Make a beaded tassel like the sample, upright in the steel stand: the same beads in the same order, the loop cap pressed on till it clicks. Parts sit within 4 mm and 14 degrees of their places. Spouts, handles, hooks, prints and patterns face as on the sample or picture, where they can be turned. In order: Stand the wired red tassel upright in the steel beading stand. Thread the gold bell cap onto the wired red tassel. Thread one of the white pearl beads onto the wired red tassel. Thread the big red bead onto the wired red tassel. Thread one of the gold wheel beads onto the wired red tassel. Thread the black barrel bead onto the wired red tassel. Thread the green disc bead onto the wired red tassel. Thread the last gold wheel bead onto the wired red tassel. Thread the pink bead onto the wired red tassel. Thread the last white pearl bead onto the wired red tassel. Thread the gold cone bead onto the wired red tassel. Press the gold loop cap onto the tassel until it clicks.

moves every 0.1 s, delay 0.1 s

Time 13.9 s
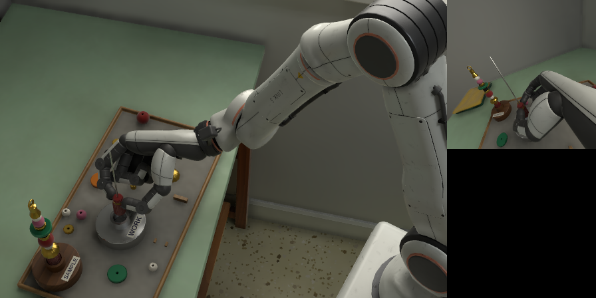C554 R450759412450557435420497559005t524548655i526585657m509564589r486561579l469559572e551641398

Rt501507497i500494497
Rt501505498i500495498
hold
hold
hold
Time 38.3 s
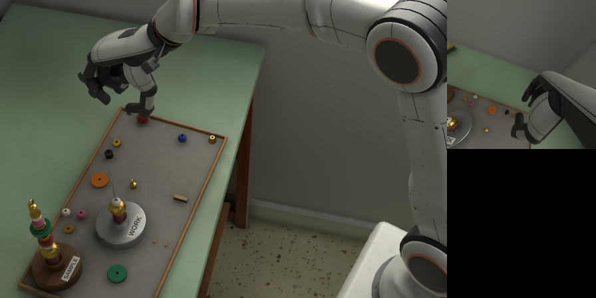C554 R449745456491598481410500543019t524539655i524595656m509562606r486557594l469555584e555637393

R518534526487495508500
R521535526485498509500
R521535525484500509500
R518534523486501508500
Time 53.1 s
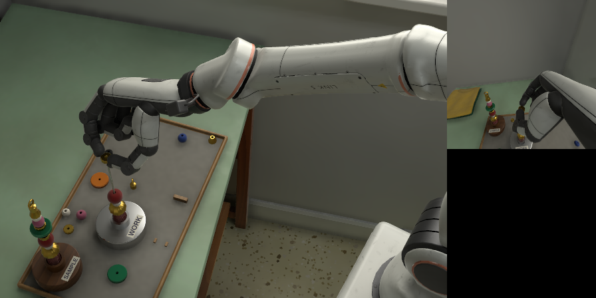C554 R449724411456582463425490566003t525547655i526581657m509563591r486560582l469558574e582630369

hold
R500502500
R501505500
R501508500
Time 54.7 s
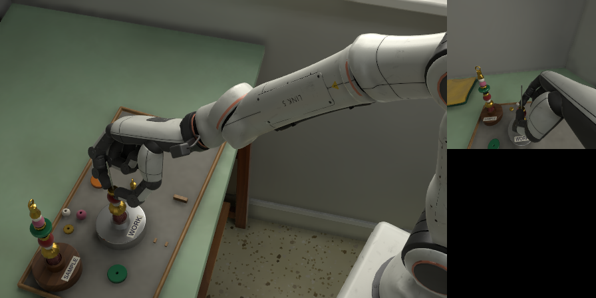C554 R448748411456581462425490566004t525547655i526581658m509564590r486561580l469559573e568631378

Rt500497500i500502500
Rt500495500i499507500m500499505r500499503l501498503
Rt499495500i499508499m500499508r499500505l500498504
Rt499498500m500500509r499500506l501496505
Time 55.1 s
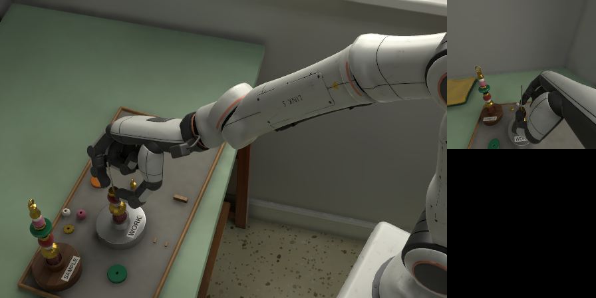C554 R448748411456582462425490566010t525543655i525586657m509563594r486560583l469558575e568631378

Rm500499508r500500505l501497505
R503499503t500501500l502498504
R507497507m499500503r500500503l501500502
R509498515498502502500m499500502r500500503l501500502
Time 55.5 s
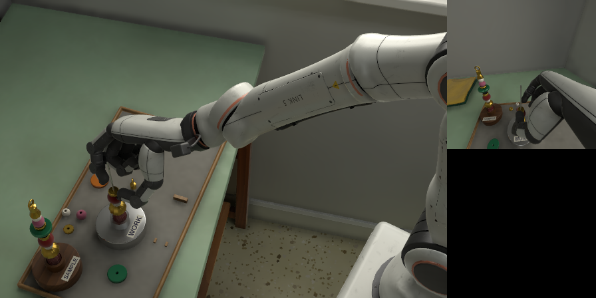C554 R449748412456582463425490566012t524543655i525590657m509562603r486560589l470555581e568631378

R509501523496504504500m500500502r500499502l500500502
R504508530495506506500r500499502l500500502
R498514534494509509500l500501502
R493521537496512508500r500499501
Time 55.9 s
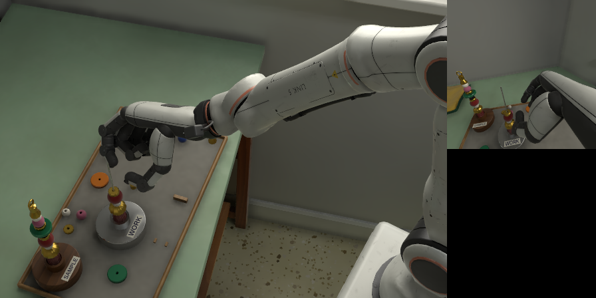C554 R451749423448576461431489571012t524543655i525591657m509562605r486559592l470555583e566632381

R490526538499513504500r500499501
R487528535503513499500r500499501
R486529531507512495500r500499501
R486528526507511492500
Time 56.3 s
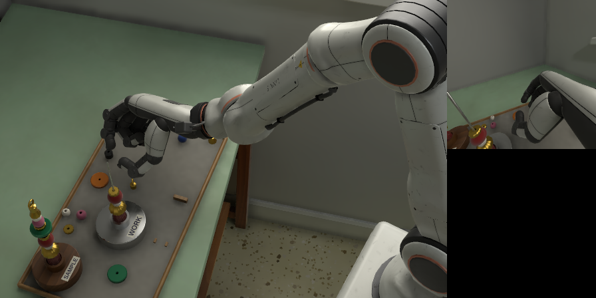C554 R445761439439574471445487582012t524543655i525591657m509562605r486558593l470555584e554638393

R486527523506509492500
R489520517505506495500
R494513511
R497505506502501499500
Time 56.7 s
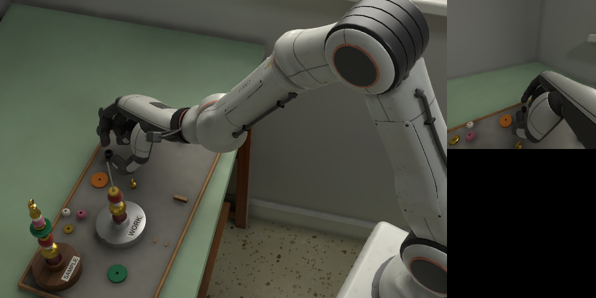C554 R440772449443580482452485586012t524543655i525591657m509562605r486557594l470555584e544643398

hold
hold
R501499499
hold
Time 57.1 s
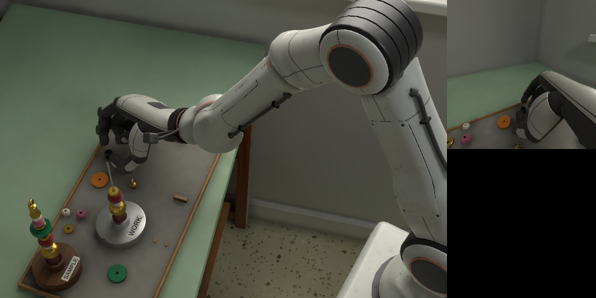C554 R440773450444581483452485586012t524543655i525591657m509562605r486557594l470555584e543645399

R500500501
R499503503
R498506505
R497510506
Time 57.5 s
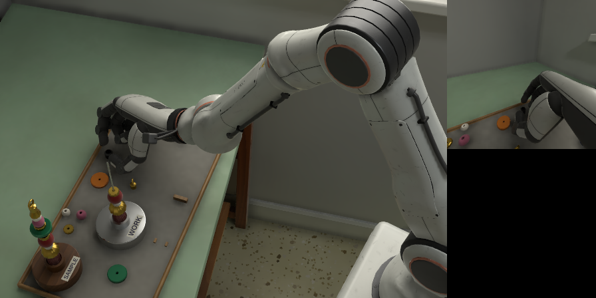C554 R439774451444581483452484586012t524543655i525591657m509562605r486557594l470555584e542645399

R497512506
R499510504
R501507501t500504500i500496500
R501504500t500505500i501495500
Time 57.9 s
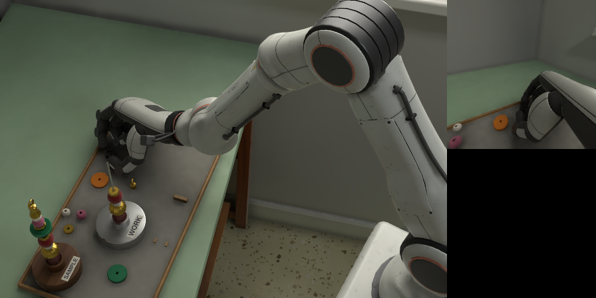C554 R438779453444581483452485586012t525543655i525591657m509562605r486557594l470555584e539649403

Ri501495500
Rt499503500i501495500
Ri500495500
Rt499503500i500495500
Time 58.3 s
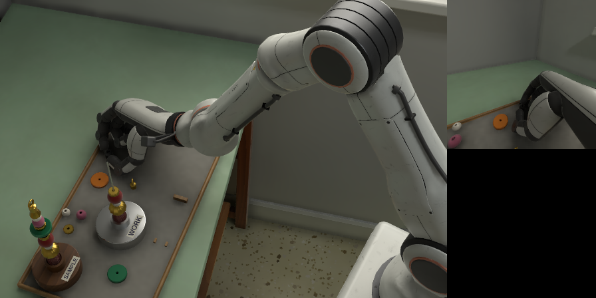C554 R438779453444581483452485586005t526547655i526584657m509562605r486557594l470555584e538649403

Rt499500500i500498500
Rt499501499i500498498r500500499
Rt499504498i501495497m500500496r500500496l501501497
R501498499t499507497i501493496l501501496
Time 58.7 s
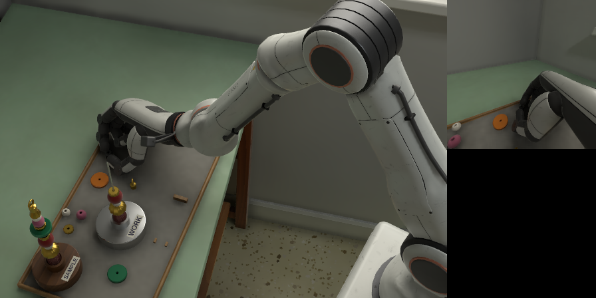C554 R438779453444581483452485586004t526547654i526582656m509562605r486557593l470555584e538649403

R501492499i501494497m500500495r500500496
R501483497500499501500t500507498i501494498m500500495r500500496l501501496
R503471492498497502500t501505499i501496499r500500496
R505462487497494503500t500503499i500498499m500500496r500501496l500501497
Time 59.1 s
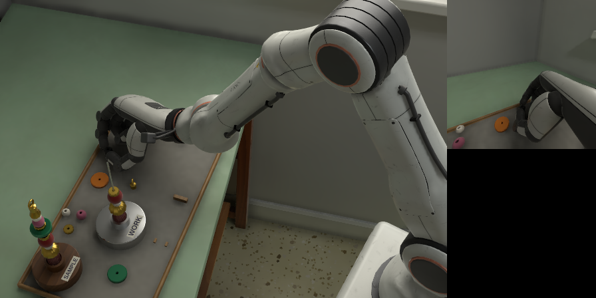C554 R438775452443580482451485586002t525548654i526581656m509562598r486557588l470557579e540647402

R506455483496492504500t500504499i500497499m500500496r500501496l500501497
R507453479495491504500i500496498m500500496r500501496l500501497
R507454477496490503500t501505498i501495498m500500496r499501496l500501497
R508455474496490502500t501506497i501494497m500501497l500501497
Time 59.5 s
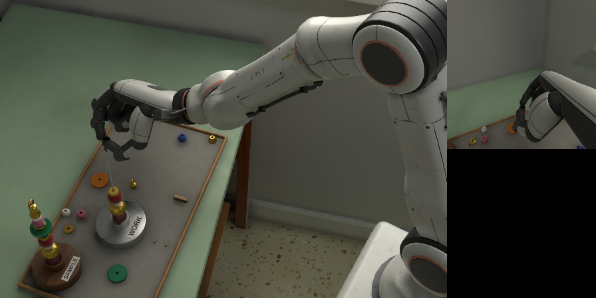C554 R440755444442576472443486581002t525548655i526581657m509562593r486558583l470558575e552639394

R508455471497491501500t501507497i501493497m500501497r499502498
R508457469498492499500m500502498
R508460466499492498500r500502499
R507462465500492497500
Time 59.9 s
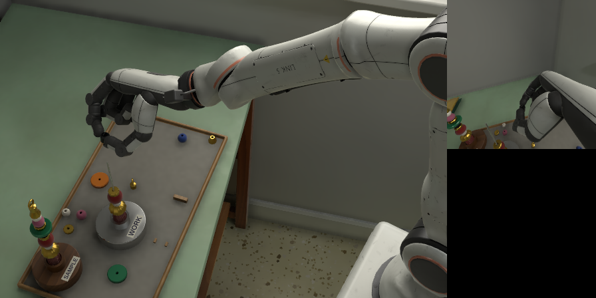C554 R444737431445575463434488574003t525548654i526581657m509564590r485560580l469559573e565633383

R508463463502493495500r500501499
R508468464503494494500
R506478471502495495500
R504489480502496497500
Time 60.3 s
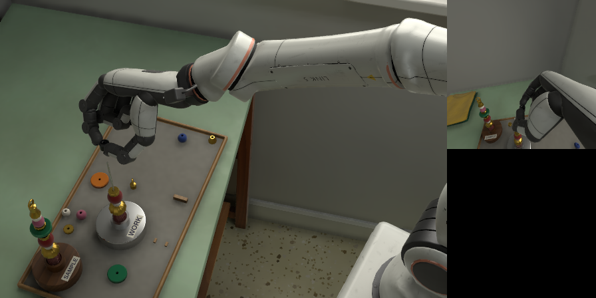C554 R447723415453580462427490568003t525548654i526581657m509564589r486561580l469559572e579630371

R502500489501497498500
R502506495i501494497
R501505499t501506498
Rt500503499i500497499m500500499
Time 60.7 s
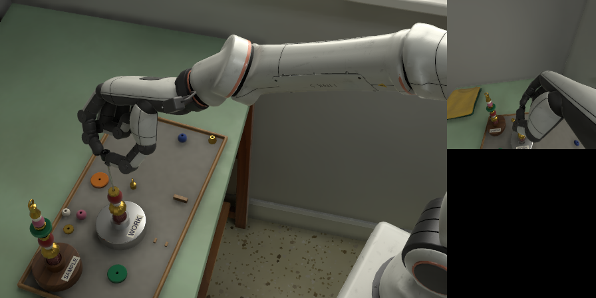C554 R448723411457582462425491566003t525548654i526581657m509564589r486561580l469559572e582630369

Rm500500501r500500501l500500501
Rm500499502
Rm500499503r500499502l501499502
hold
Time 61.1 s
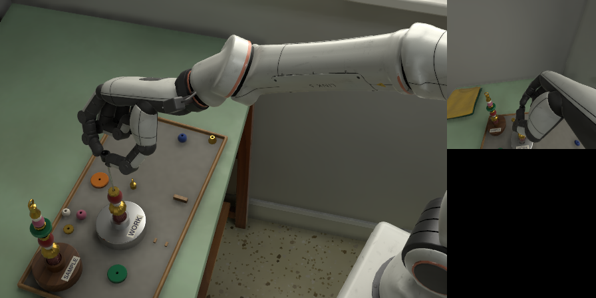C554 R448723411457582462425491566003t525548654i526581657m509564590r486561580l469559573e582630369

R501500500
R501501499
R501502499
R501504500
R501507500
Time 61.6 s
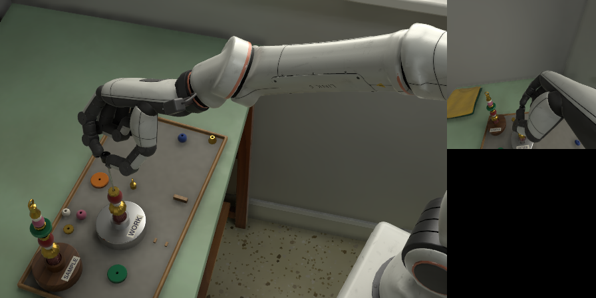C554 R448724411457582462425491566003t525548654i526581657m509563592r486560582l469558574e582630369

R501510500
R501515500
R501524500
R500531500
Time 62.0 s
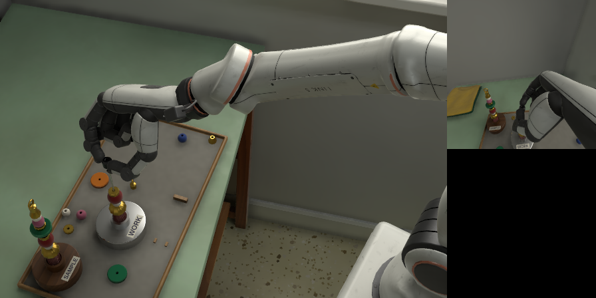C554 R448729411457582461425491565003t525548654i526581657m509563592r486560582l469558574e580630370

R500533500t501504498i501496497m500500499r500501499l500501499
R501530500t501505498i501495497r500501498
R502521501t501506498i501494497m500501498l500501499
R502512501t500504499i500496499
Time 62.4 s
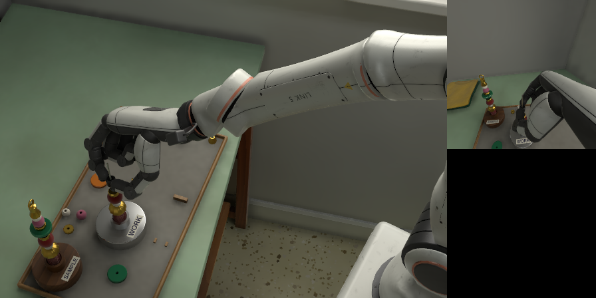C554 R448743411457582461425492565003t526548654i526581656m509563591r486560581l469559574e572631375

R501505500t500501500i500499500m500500501r500500501
Rt500499500i500501500l500499501
Rt500498500i500502500
Rt500498499i500502499
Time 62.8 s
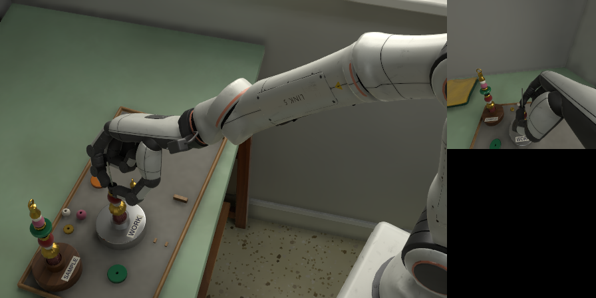C554 R448746411457582461425491566004t526547655i526582657m509563591r486560581l469559573e569631377

Rt500497499i500502499
Rt500496500i499506500m500499503r500499502l501500502
Rt499499500m500499508r500497505l501498505
Rm499500509r500499504l500499505
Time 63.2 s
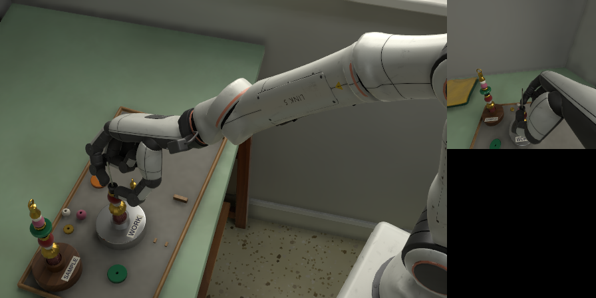C554 R448746411457582461425491566009t525544654i525585656m509563592r486560582l469558574e569631377

R502499501t499501500m499500508r500499503l501498507
R505498505m500500503r500500503
R508494508t500497501i500503500m500500503l501499504
R509486508t499492500i499508499m500500503r500500503
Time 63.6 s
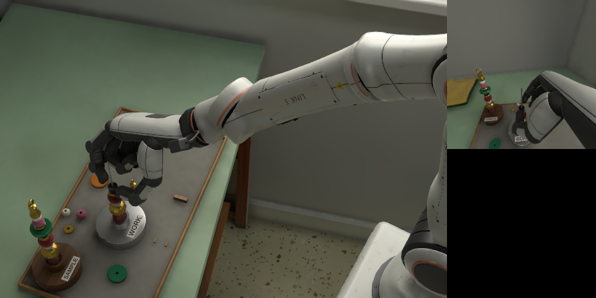C554 R449746412457582461425491565011t524544654i525590657m509562602r486558588l469556582e570631377

R506477503500499500500t499490501i499509500r500500503
R500466495500498500500t499493500i499506500r500500503l501500501
R495458487499498499500m500500501r500500503
R493455483499497499500r500499502
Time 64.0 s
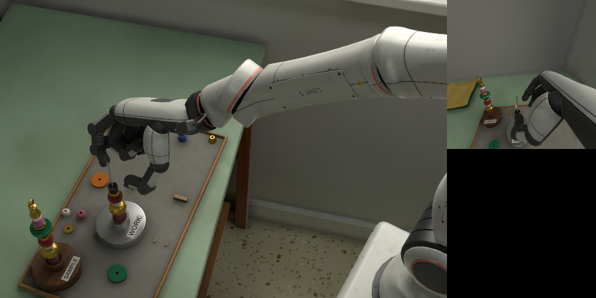C554 R451736413457581461424491565024t523535655i524598657m509562605r486558591l470556584e576630373

R492453481500497499500
R492452479501497498500
R493455477501497498500
R494463475502498496500
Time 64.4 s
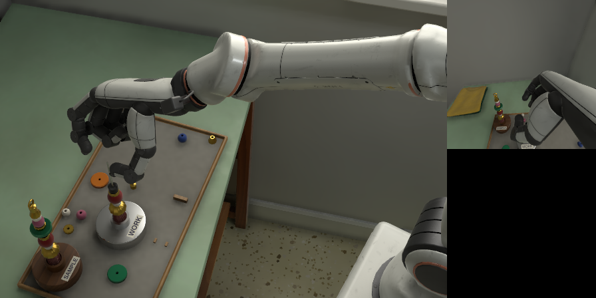C554 R448716404460582460422492562025t523534655i523599657m509562605r486557593l470556585e586630367

R495475474503498495500
R497492474505499494500
R501512477507500492500
R503530481508501492500
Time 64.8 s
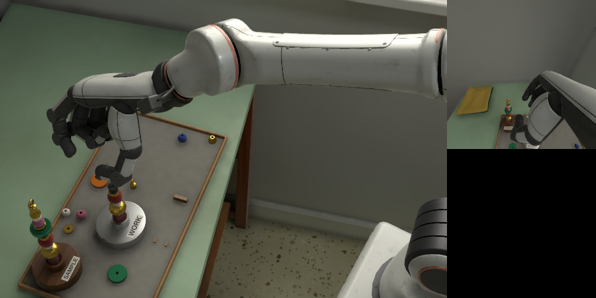C554 R446706393467587464420495560025t523534655i523599657m509562605r486557593l470556585e590630366

R505542485508501492500
R506548489507501493500
R507550492507502493500
R507549494506502494500
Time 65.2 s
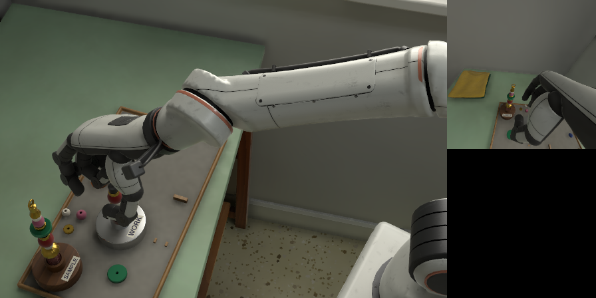C554 R448723387477594475421497561025t523534655i523599657m509562605r486557593l470556585e587630368

R508550494506502494500
R508550495506502494500
R507550496506502494500
R507549496506502494500
